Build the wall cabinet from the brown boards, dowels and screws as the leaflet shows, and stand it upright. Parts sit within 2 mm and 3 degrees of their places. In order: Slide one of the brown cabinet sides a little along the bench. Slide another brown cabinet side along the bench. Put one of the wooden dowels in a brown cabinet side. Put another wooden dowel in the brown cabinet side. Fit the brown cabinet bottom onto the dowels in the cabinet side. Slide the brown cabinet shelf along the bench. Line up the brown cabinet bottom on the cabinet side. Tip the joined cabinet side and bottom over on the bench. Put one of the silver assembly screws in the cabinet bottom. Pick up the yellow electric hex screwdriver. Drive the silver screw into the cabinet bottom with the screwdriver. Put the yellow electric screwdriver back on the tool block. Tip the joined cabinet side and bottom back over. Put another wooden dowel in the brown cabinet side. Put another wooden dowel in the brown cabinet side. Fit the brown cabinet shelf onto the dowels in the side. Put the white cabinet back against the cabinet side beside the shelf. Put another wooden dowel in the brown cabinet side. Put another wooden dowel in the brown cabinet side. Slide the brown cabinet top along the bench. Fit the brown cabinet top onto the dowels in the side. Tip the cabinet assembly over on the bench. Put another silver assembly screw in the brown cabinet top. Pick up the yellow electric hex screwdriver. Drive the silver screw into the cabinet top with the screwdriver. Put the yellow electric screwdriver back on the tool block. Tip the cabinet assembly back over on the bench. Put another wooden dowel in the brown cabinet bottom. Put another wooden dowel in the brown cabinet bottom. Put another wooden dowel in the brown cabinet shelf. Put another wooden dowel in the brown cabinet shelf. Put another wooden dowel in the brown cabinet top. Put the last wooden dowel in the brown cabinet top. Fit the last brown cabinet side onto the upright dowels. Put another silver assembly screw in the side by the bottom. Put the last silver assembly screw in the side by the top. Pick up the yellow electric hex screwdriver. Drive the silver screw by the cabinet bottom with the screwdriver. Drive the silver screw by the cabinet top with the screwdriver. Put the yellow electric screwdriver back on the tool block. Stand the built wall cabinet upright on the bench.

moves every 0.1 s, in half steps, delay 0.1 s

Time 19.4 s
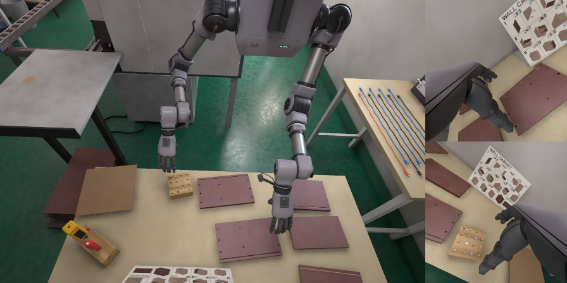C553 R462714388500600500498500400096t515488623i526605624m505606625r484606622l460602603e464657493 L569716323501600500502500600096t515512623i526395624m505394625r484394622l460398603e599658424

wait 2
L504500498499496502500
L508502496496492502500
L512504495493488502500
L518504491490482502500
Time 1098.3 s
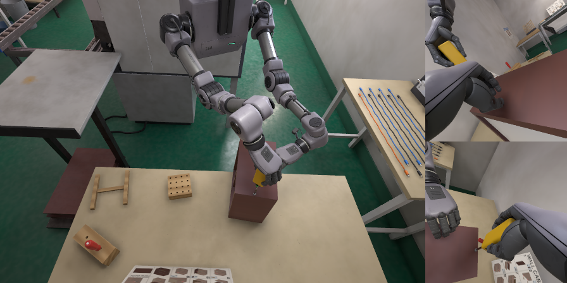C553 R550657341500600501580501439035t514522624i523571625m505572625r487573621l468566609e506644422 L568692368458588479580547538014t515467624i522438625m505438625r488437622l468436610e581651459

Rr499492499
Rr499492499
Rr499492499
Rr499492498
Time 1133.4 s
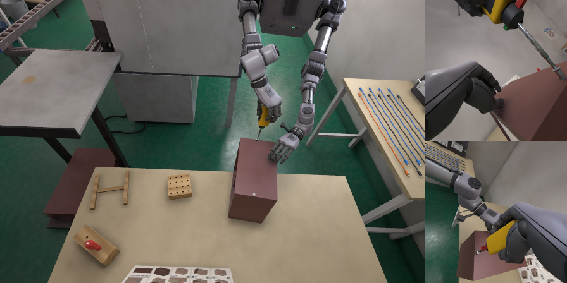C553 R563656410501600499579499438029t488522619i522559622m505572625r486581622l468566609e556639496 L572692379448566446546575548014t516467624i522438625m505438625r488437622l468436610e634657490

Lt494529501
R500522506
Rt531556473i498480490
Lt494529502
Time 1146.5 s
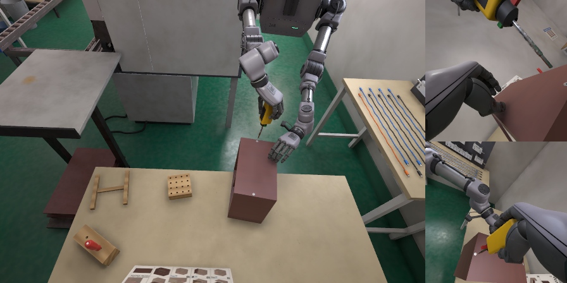C553 R563651410500600501591500458029t490523619i522562623m505573626r486581622l468566609e553627492 L572690378449567446546575548023t515476625i522438625m505438625r488437622l468436610e633657490

Lt498513501
Lt498512501
Lt498510501
Lt498509501
Rt525553475 Lt499508501
L502512504t499508501
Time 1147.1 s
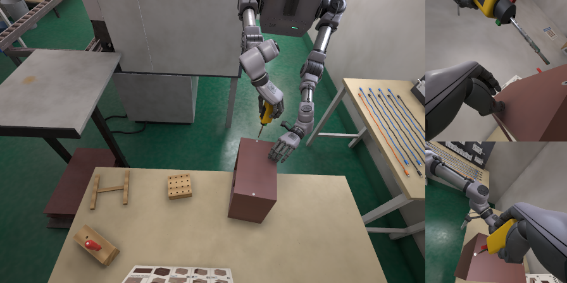C553 R563650410500600501591500458029t490523619i522562623m505573626r486581622l468566609e553627492 L572690379449567446546574548021t514474625i522438625m505438625r488437622l468436610e633658490

Lt499507501
R502500501 Lt499506501
Lt499506501
Lt499505501
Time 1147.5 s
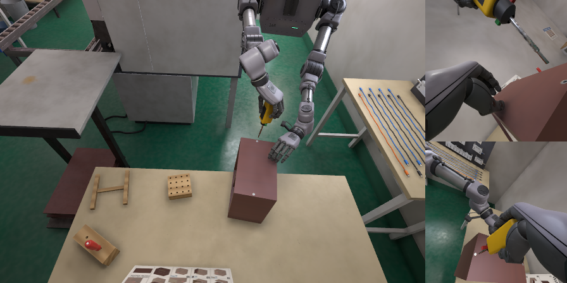C553 R564651411500600501591500458029t489523618i522561623m505573626r486582622l468566609e553627492 L573691379449567446547574548019t514472625i522438625m505438625r488437622l468436610e633658490

Lt499505501
Lt500505501
Lt500504501
L499496502
L499474502t500504501
L499456502t500502501
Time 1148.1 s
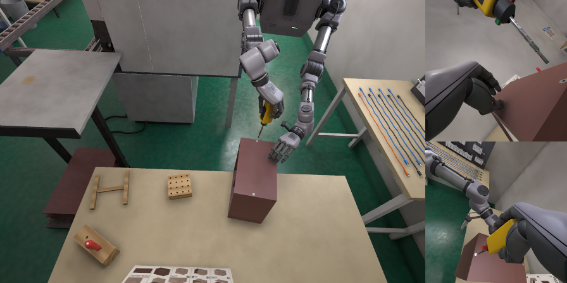C553 R564651411500600501591500458029t489523618i522561623m505573626r486582622l468566609e553627492 L573690379449568447547574549020t514473625i522438625m505438625r488437622l468436610e633659491

L500446500t500496500
L500458500t501495499
hold
L500496500t500498499
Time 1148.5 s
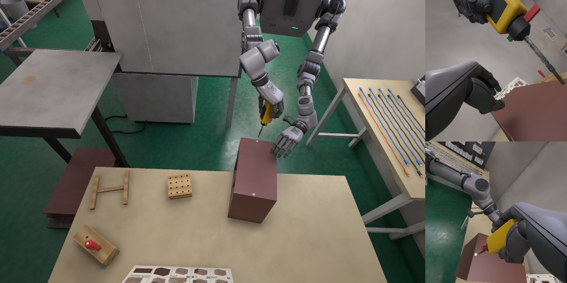C553 R564651411500600501591500458029t489523618i522561623m505573626r486582622l468566609e553627492 L573681379449567447547574549018t515470625i522438625m505438625r488437622l468436610e631660493

hold
hold
B501498501
Rt525553476r502490499 B503494504
B507488507
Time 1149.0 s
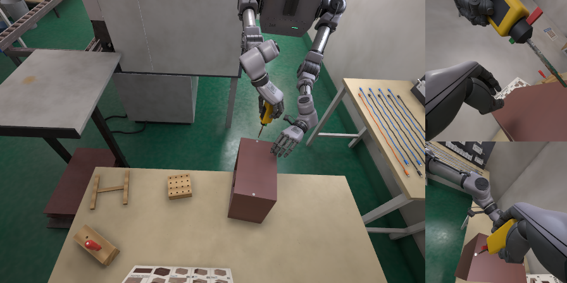C553 R563651410500600501591500459029t489523618i522561623m505573626r486582622l468566609e552627492 L573681379449567446547574549016t515469624i522438625m505438625r488437622l468436610e630660493

R498498499 B511481511
B515475515
B518470519
B522464522
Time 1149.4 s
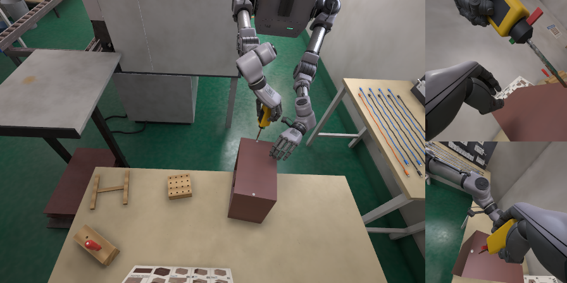C553 R560651404500600501593500463029t489523618i522561623m505573626r486582622l468566609e545627485 L570681374451567444544574551016t515469624i522438625m505438625r488437622l468436610e623660490

B525459525
B528454528
B530451530
R500498500 B532447533
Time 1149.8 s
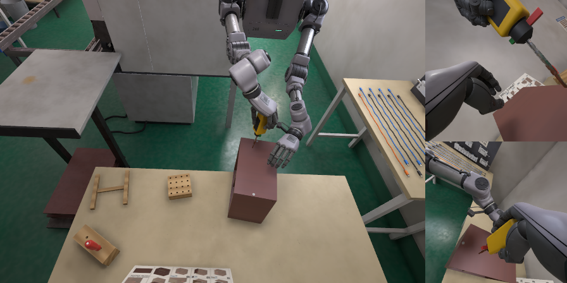C553 R553651393500600501595500470029t489523618i522561623m505573626r486582622l468566609e532627472 L566681363456567441540574554016t515469624i522438625m505438625r488437622l468436610e609660483

B534444535
B536442536
B537441537
B538439538
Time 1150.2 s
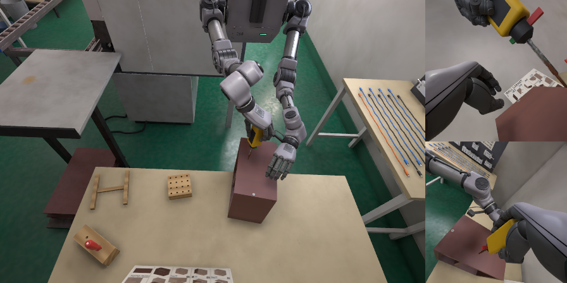C553 R546651377500600501598500481029t489523618i522561623m505573626r486582622l468566609e516627453 L562681348463567436534574558016t515469624i522438625m505438625r488437622l468436610e592660473

B538438538
B538439537
B537440537
B537441537
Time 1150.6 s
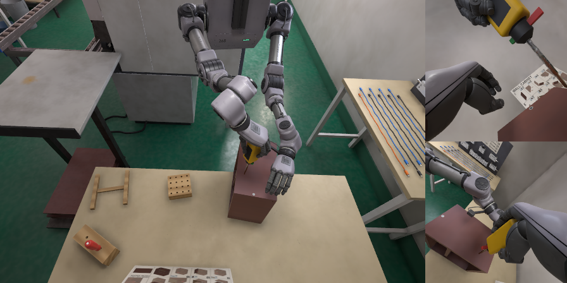C553 R540651359500600501600500492029t489523618i522561623m505573626r486582622l468566609e502627431 L560681332470567432527574562016t515469624i522438625m505438625r488437622l468436610e575660459

Rt524552477i498476488m500479492r502490498 B535443536
B534445534
B532449532
B530452530
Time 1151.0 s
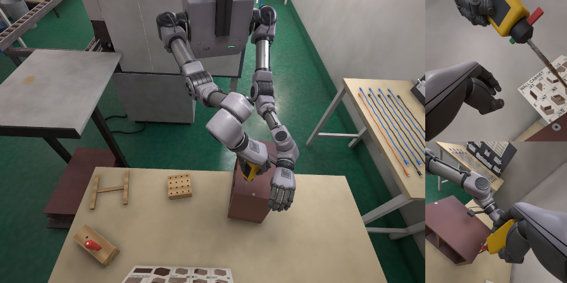C553 R537651342500600501600500503029t489523618i522561623m505573625r486582622l468566609e492627410 L559681318477567430521574564016t515469624i522438625m505438625r488437622l468436610e562660446

B526456527
B524460524
B520466520
Rr502490499 L502500501500500500500 B517471518
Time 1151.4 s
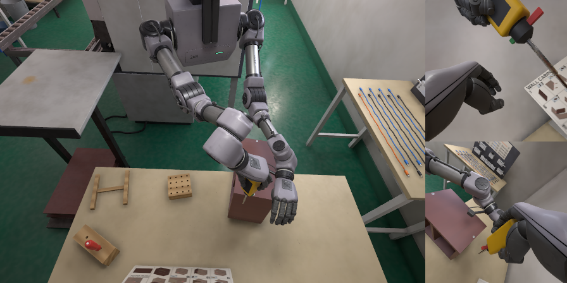C553 R536651330500600501600500510029t489523618i522561623m505573625r486582622l468566609e485627395 L560681307483567428516574565016t515469624i522438625m505438625r488437622l468436610e552660435

B513478514
L502502501 B510484510
B506490506
B502496503
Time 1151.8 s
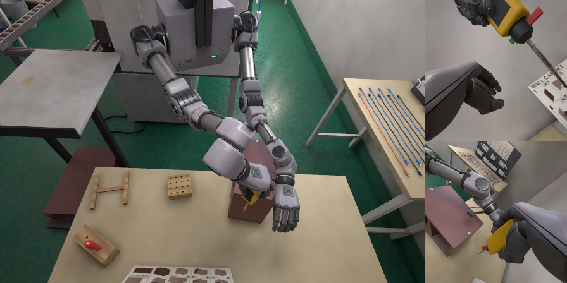C553 R536651325500600501599500513029t489523618i522561623m505573625r486582622l468566609e483627388 L560681303485567427514574566016t515469624i522438625m505438625r488437622l468436610e549660430

hold
Rr502490499
Rr502490499
Rr502490499
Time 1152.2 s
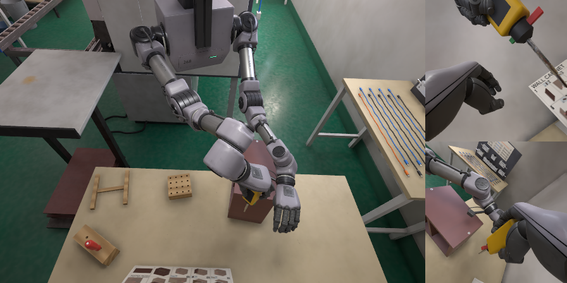C553 R536651325500600501599500513029t489523618i522561623m505573625r486582622l468566609e483627388 L561681303485567427514574566016t515469624i522438625m505438625r488437622l468436610e549660431

Rr502490499
Rr502490499
Rr502490499
Rr502490499
Rt523552477r502490499
R496500499r502490499
R474506497500508500500r502490499
R445514493500516500500r502490499
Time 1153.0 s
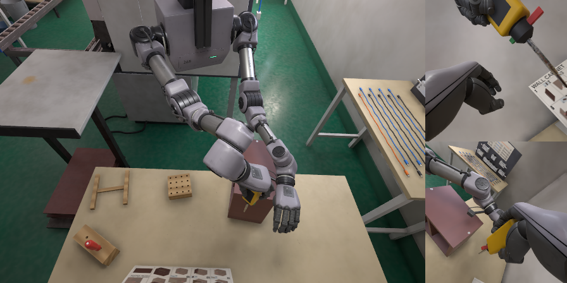C553 R535651325500600501599500513029t489523618i522561623m505573625r486582622l468566609e482630388 L561681303485567427514574566016t515469624i522438625m505438625r488437622l468436610e549660430

R423524493500520500500r502490499
R406528491500524500500r502490499
R404528490501526498500r502490499
R401528490501528498500i498476487r502490499
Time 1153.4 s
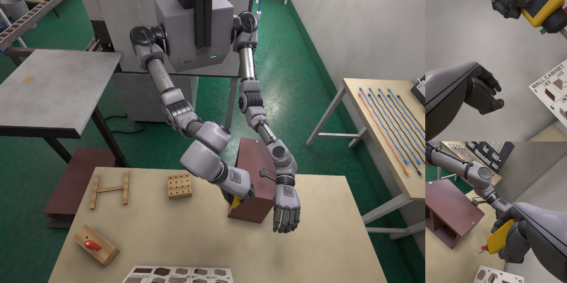C553 R518656323500600501600500496029t489523618i522561623m505573625r486582622l468566609e472647389 L560681303485567428514574566016t515469624i522438625m505438625r488437622l468436610e549660430

R402528489500526500500r502490499
R401530490500526500500r502490499
R402530489500526500500r502490499
R400530489500528500500r502490499
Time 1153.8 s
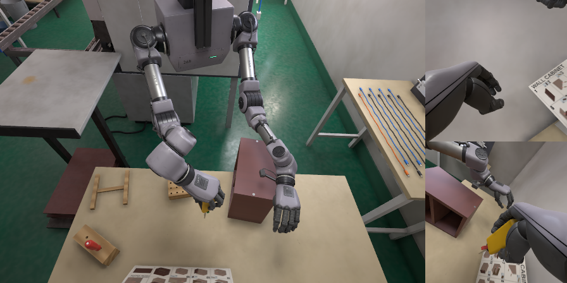C553 R496663322502600501597499476029t489523618i522561623m505573625r486582622l468566609e456659390 L561681303485567428514574566016t515469624i522438625m505438625r488437622l468436610e549660430

R402528489501526498500r502490499
R401528490501526498500r502490499
R401528490500526500500r502490499
R404528490500526500500r502490499
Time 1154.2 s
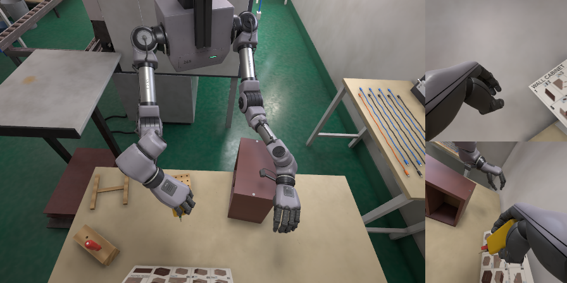C553 R475670320503600501590498457029t489523618i522561623m505573625r486582622l468566609e436666393 L560681303485567428514574566016t515469624i522438625m505438625r488437622l468436610e549660430

R402530489500528500500r502490499
R400530489500528500500r503490499
R401528490500526500500r503490499
R401528490500526500500r503490499
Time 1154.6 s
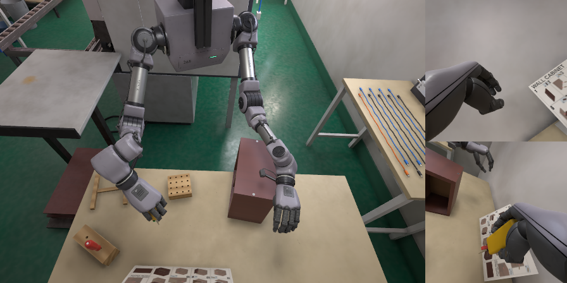C553 R454676318503600501580498440029t489523618i522561623m505573625r486582622l468566609e415668399 L561681303485567428514574566016t515469624i522438625m505438625r488437622l468436610e549660430

R401528490500526500500r503490499
R401528490500528500500r503490498
R400528489500528500500r503490498
R401528490500526500500r503490499
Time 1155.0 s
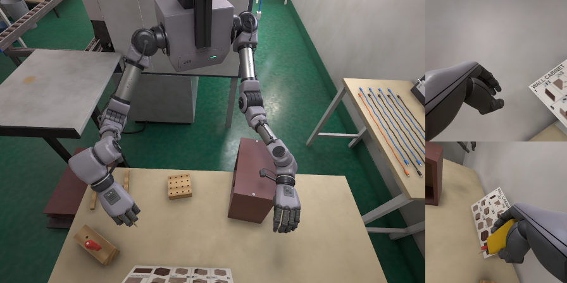C553 R433683316504600501566498425029t489523618i522561623m505573625r486581622l468566609e396665406 L560681303485567428514574566016t515469624i522438625m505438625r488437622l468436610e549660430

R401530490500526500500r503490499
R403528491499526502500r503490499
R401528490499528502500r503490499
R400528489498528499500r503490499
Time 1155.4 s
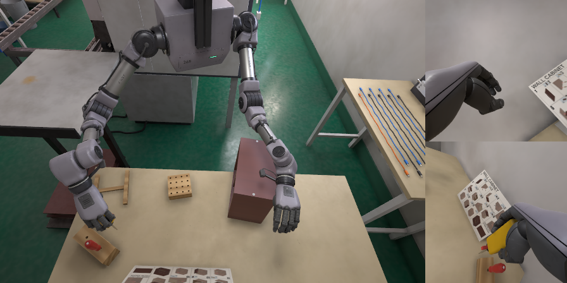C553 R412689314504600501551499414029t489523618i522561623m505573625r486582622l468566609e382658413 L561681303485567428514574566016t515469624i522438625m505438625r488437622l468436610e549660430

R400528489498528499500r503490499
R404528490500526500500r503490499
R404528490500526500500r503490499
R406530491499526502500r503490499
